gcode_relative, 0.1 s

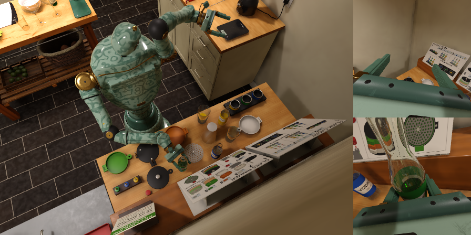R 645 68 127, 89 27 -36, 29 -96 1, 57. L 161 546 557, 68 72 -14, 71 -69 -12, 110. Base. Camera 922 -116 1444, -40 19 -90, 44 90 0

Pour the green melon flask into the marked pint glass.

T1 G91 G1 X0.0 Y0.6 Z0.8 A0.0 B0.0 C0.0 S46.8
